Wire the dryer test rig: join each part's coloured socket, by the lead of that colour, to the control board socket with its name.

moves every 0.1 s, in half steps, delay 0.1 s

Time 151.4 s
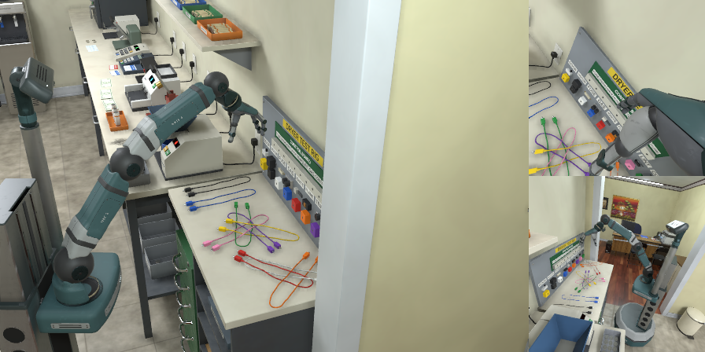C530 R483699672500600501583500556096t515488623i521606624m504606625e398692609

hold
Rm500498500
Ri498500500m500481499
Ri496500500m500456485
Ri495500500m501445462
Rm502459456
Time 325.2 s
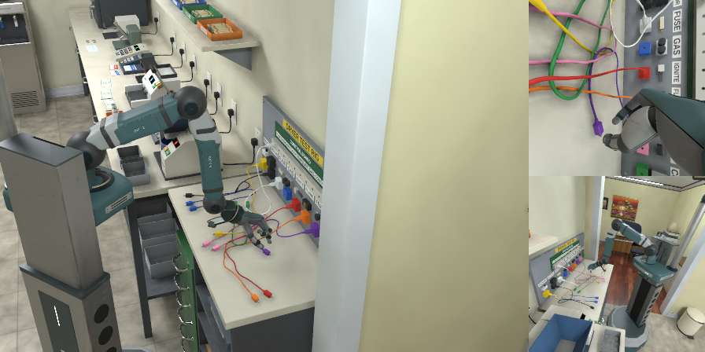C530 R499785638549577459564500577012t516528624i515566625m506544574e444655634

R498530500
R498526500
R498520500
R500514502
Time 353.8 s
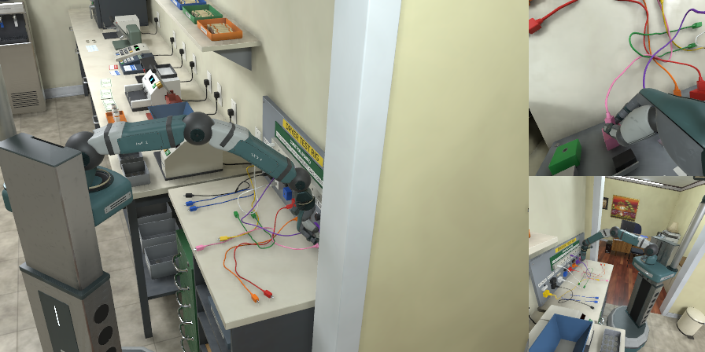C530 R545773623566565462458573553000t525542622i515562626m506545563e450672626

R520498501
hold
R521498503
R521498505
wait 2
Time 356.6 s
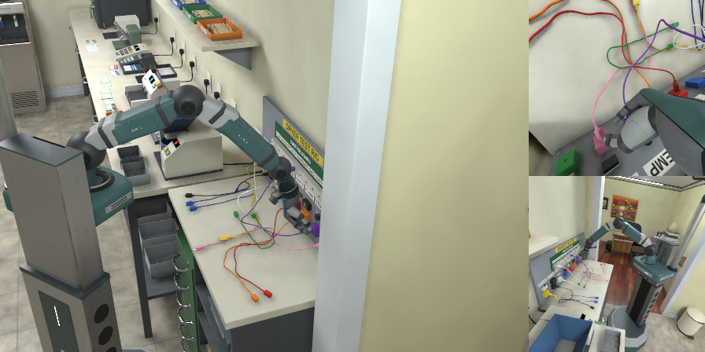C530 R532762629564563455476571566012t516528624i515566625m507543574e443651628

R460440528522548497500
R460442530524546496500
R459448535524546496500
R459456536526546498500
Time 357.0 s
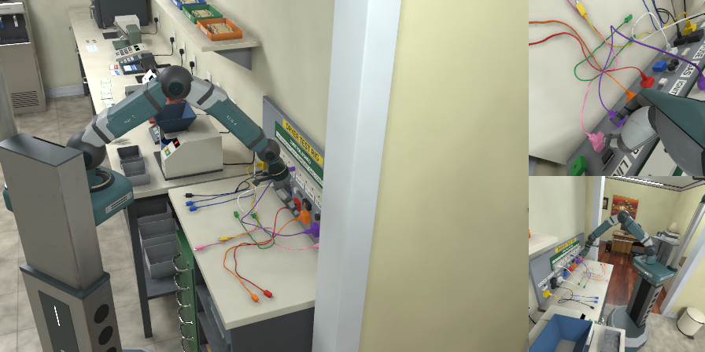C530 R523749635549569447503559580012t516528624i515566625m507543574e435638630

R457464539526546498500
R454474543526546498500
R450482546528546498500
R447492550528544500500
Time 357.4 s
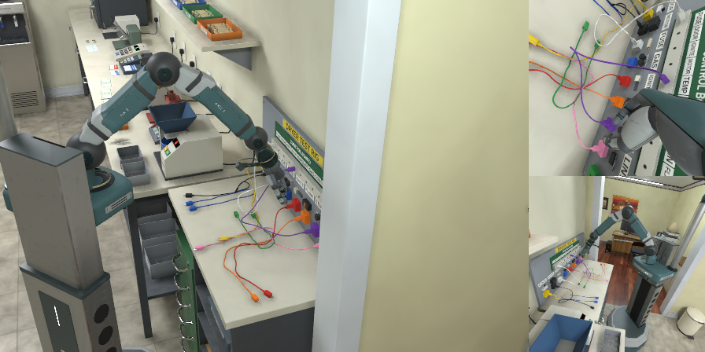C530 R512743643532579448533542584012t516528624i515566625m507543574e427629632

R445502553530544500500
R444508557530542500500
R444510557533542501500
R444512559533542503500
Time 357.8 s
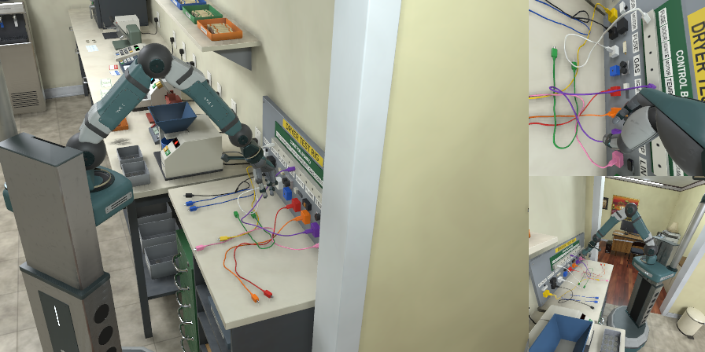C530 R499744656515591461562522575012t516528624i515566625m507543574e419623636

R444516559533540503500
R446518561535540503500
R448522560535540505500
R453526562535538507500
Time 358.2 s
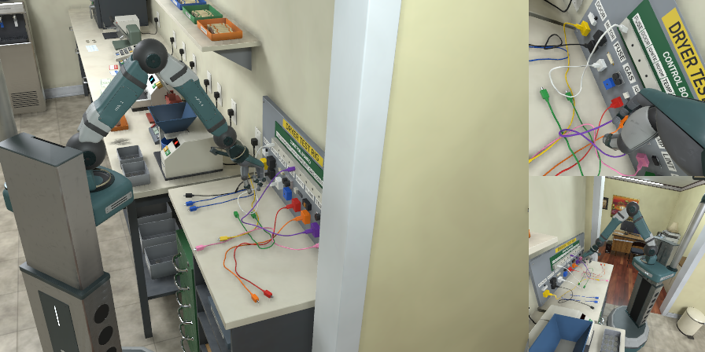C530 R488747668506598480580508560012t516528624i515566625m507543574e417621639

R457532563535538507500
R477548560531532507500
R510568551523522505500
R535584541512512502500
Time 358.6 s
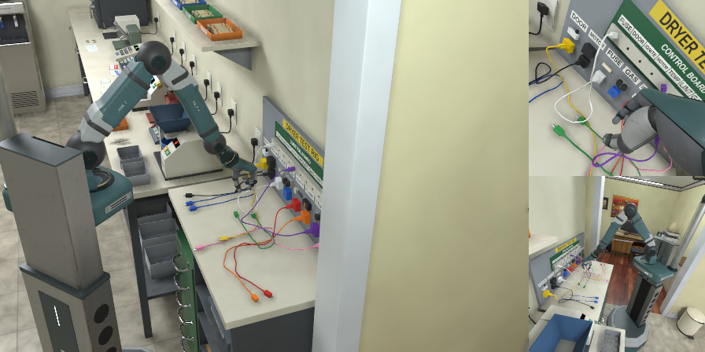C530 R482758682498600504593500538012t516528624i515566625m507543574e421628647

R549590529504506501500
R543582518
R530570510
R519552505
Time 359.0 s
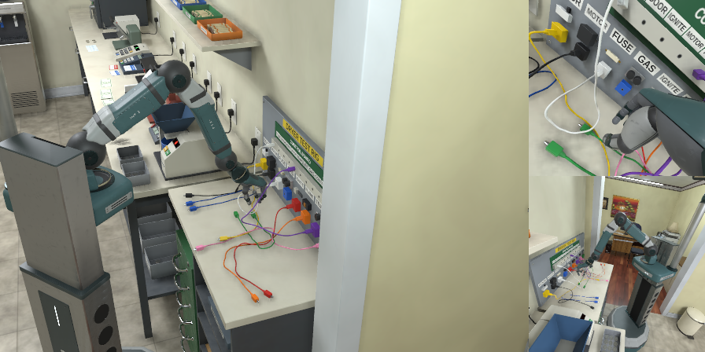C530 R491776687497600506594501535012t516528624i515566625m507543574e432644653

R512534502
R506520501
R502510500
R500506500
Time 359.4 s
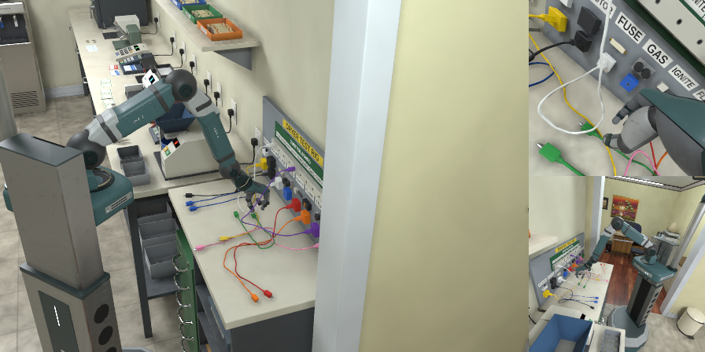C530 R492781687498600506594500535012t516528624i515566625m507543574e435649654

hold
hold
hold
R493514507500498500500t500499500i500501500
R488532514
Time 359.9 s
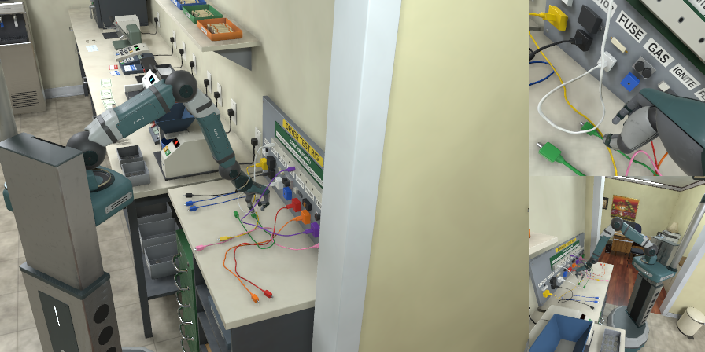C530 R492782687498600506594500535012t516528624i515566625m507543574e435650655

R488540514500498500500
R493538509500498500500
R493526509500498500500
R494514513500498500500
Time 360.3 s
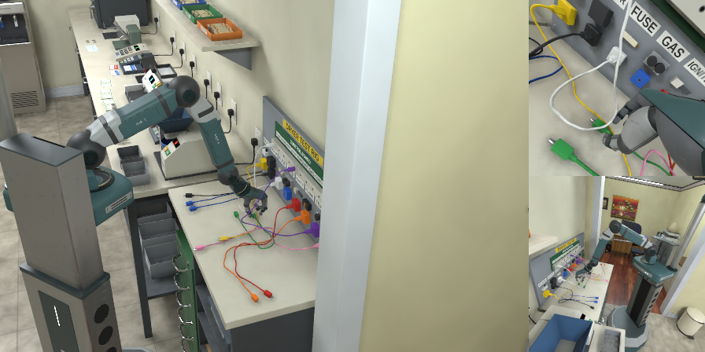C530 R490790690497600506593500537014t515527624i515567625m507543574e437656657

R494508515500496500500
R494504515
R496500511
hold
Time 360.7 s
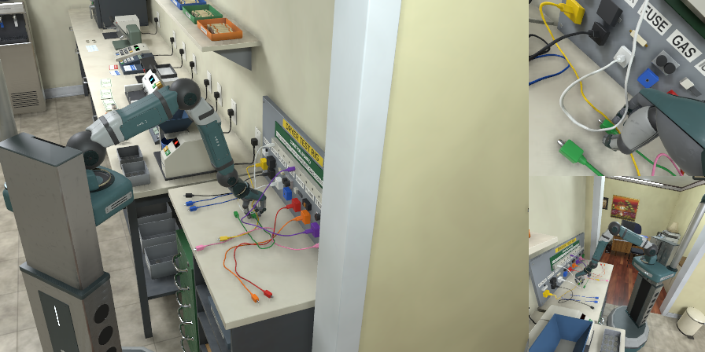C530 R489791693497600506592500539014t515527624i515567625m507543574e436657659

hold
hold
Rt500504500i500495500
hold
Rt499504500i500495500
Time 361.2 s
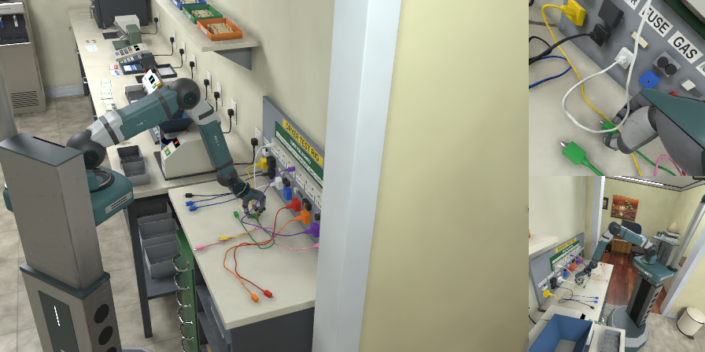C530 R489791693497600507592500539009t516529624i515564626m507543574e436657659

Rt500504500i501495500
Ri501495500
Rt500504500i501494500
Rt500499500i500494500
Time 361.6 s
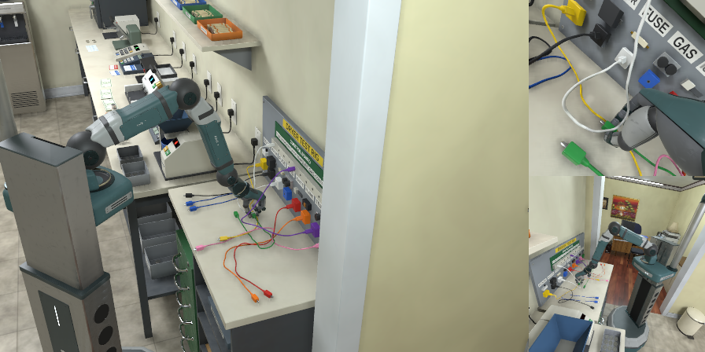C530 R489791693497600507592500539005t515532624i516560626m507543574e436657659

Ri501493499
Ri501491499
Ri501492499
Rt500503500i500496499
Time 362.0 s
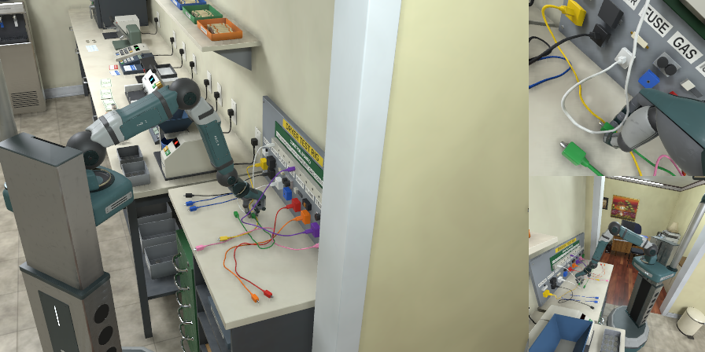C530 R489791693497600507592500539005t515529625i516556627m507543574e436657659

Rt500506499i500495498m500500499
R500502500502502500500i501495498m500500498
R500500498506508501500m500500497
R502500498511516504500
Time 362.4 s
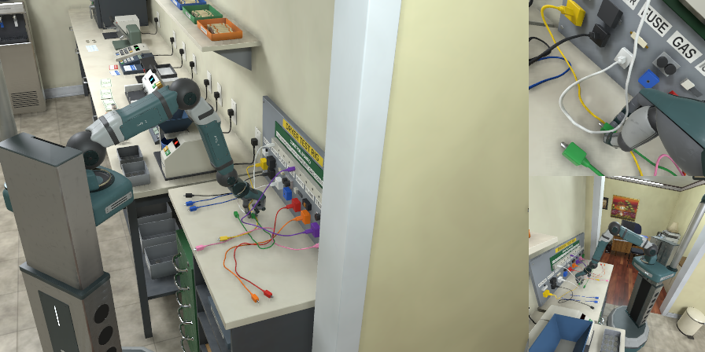C530 R489791693497600509593500537005t515530625i516555626m507543572e436657659

R501500496517524506500
R501502496521530505500
R499502494525532506500
R499502494527534504500
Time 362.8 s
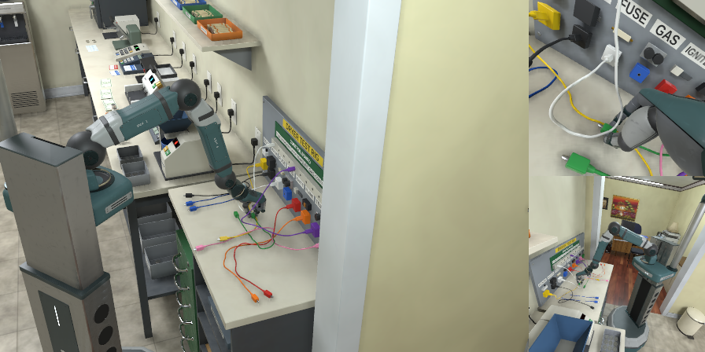C530 R489791693496597524599500517005t514530625i516555626m507543571e437658658

R499502494529534504500
R497504494531532501500
R497504494530530500500
R497504492532528497500
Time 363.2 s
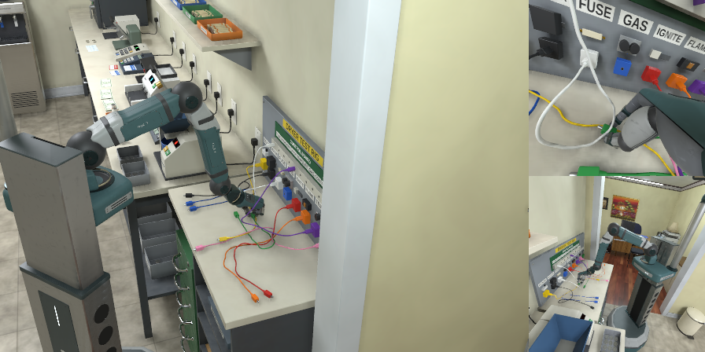C530 R489791692503589545600500493004t514530625i516555626m507543571e438660657

R497506494534528495500
R495506495533524493500
R497506496531520493500
R497506496525516494500
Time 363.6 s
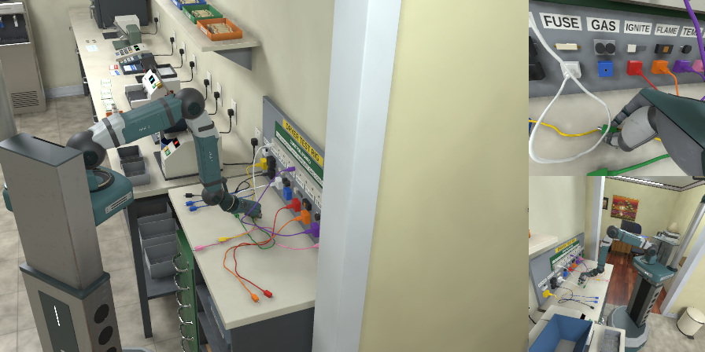C530 R489791692516576563597500475004t514530625i516555626m507543571e440666658

R497506496519510493500
R500504498512506496500
hold
hold
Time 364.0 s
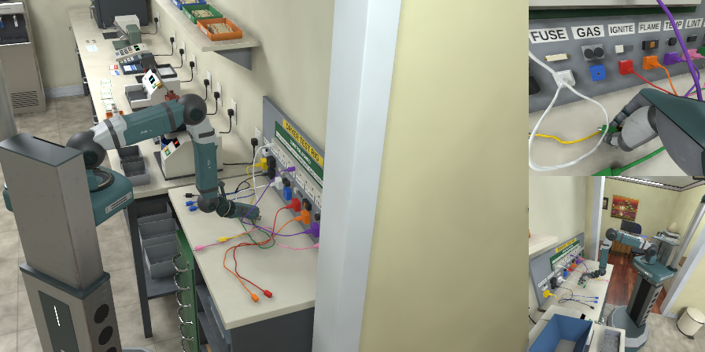C530 R488791692522569569595500470004t515530625i516555626m507543571e441670658

R500502500500500498500
hold
hold
Rt501511497i501489496m500500499
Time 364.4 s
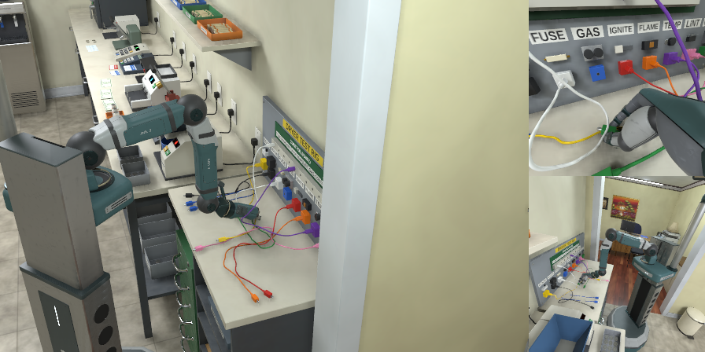C530 R488791692522568570595500470004t515530625i516555626m507543571e441670658

R500500498t502520494i503481492m500500498
R498494484498502500500t503528490i505472487m500500497
R493482467500506500500t503528489m500500497
R485456456500508500500m500500497
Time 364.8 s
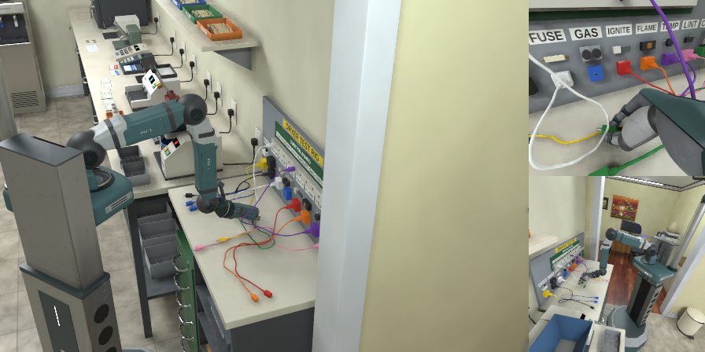C530 R488790690523569569595500469002t513532624i518554626m507543568e441670657

R475432453500506500500t505528489i504472486m500500497
R468410462500504500500m500500497
R465398471500504500500
R470400462501506504500m500501498
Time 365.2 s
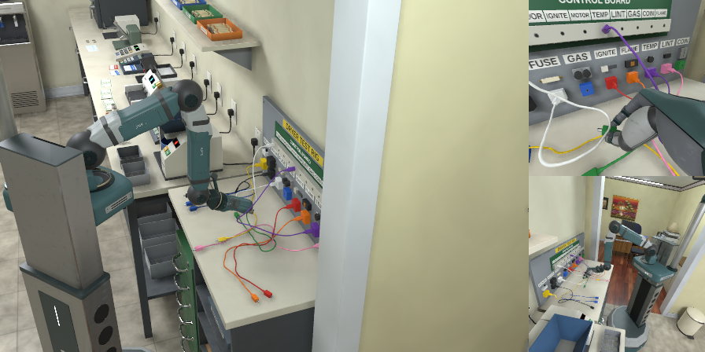C530 R482772680526568568593500464002t513532624i517554626m507543564e437650651

R476410447501512508500
R486428423504522512500
R498448403504528516500
R502458394507532517500
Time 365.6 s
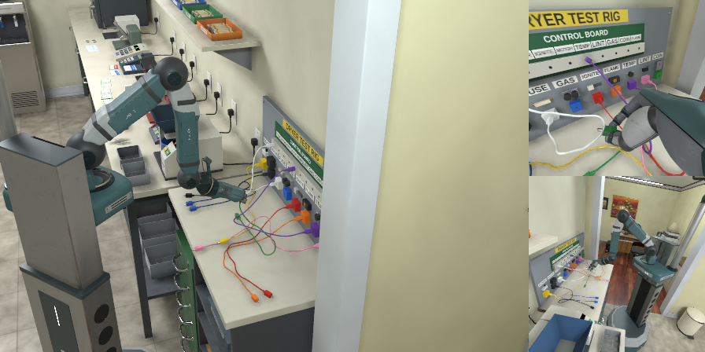C530 R478757667530569566588507453002t513532624i517554626m507544563e430636643

R508462392507534517500
R527474395507536519500
R547492398507536519500
R564506401509534517500
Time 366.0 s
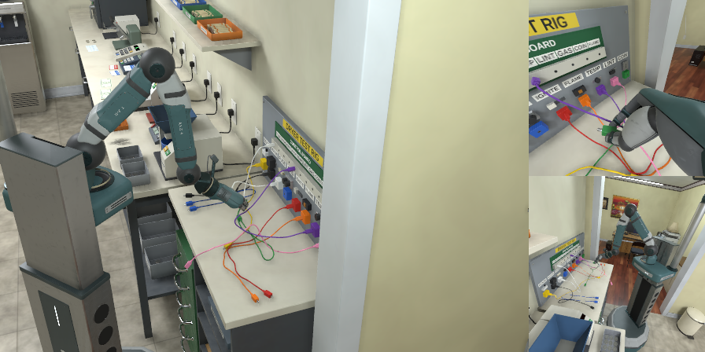C530 R484751642538570561569523432002t513532624i517554626m507544563e423624627

R572514402509534517500
R573516404509532517500
R573516404509530517500
R573516404508530515500
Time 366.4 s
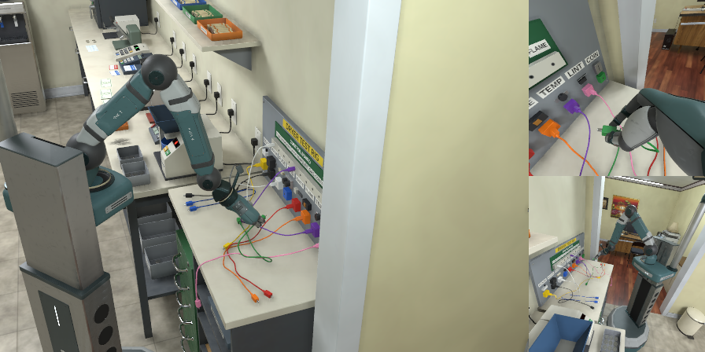C530 R497754626542570557551534421002t513532624i517554626m507544563e426626620

R573516406510528515500
R576522412508526515500
R581528419508524513500
R587536430508522513500
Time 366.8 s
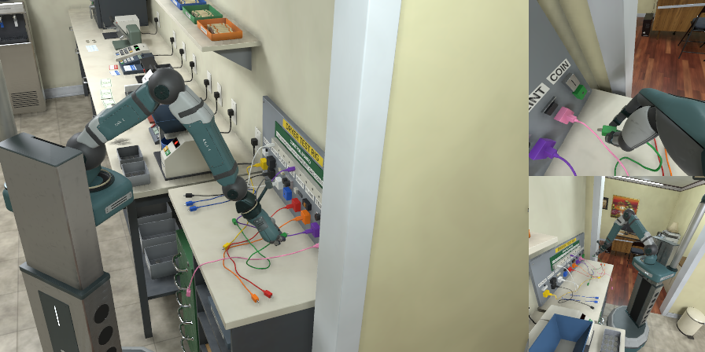C530 R516759605545571553528545415002t513532624i517554626m507544563e434636610

R590542440508518511500
R589546458505512509500
R582548478505506505500
R566542498502502502500
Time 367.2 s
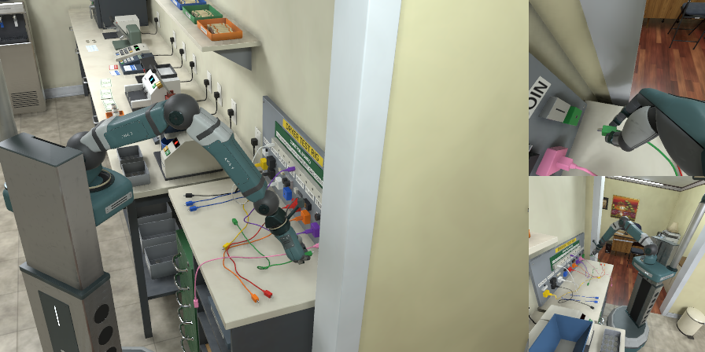C530 R533767597545572552516551416002t513532624i517554626m507544563e441649606

R552532510500498500500
R536520511
R524512509500498498500
R513504504
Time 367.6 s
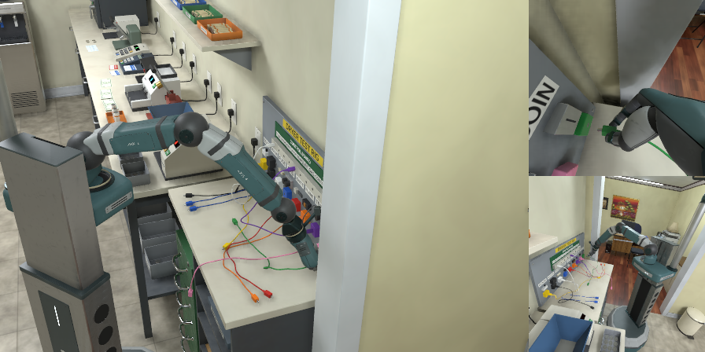C530 R543773598544572553516552416002t513532624i517554626m507544563e447663606

R507502503
hold
hold
hold
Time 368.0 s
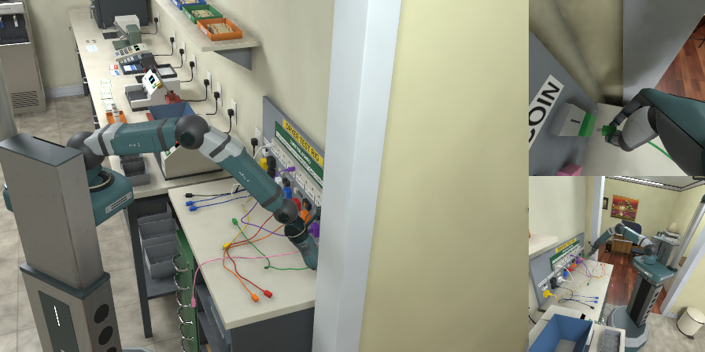C530 R544774599544572553517552416002t513532624i517554626m507544563e447665607

hold
hold
hold
hold
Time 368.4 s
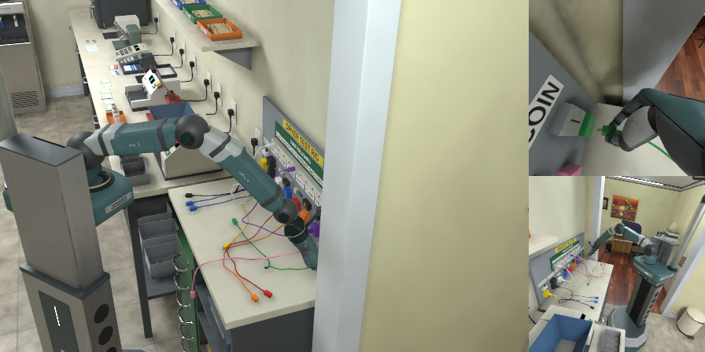C530 R544774599544572553517552416002t513532624i517554626m507544563e447665607

hold
hold
hold
hold
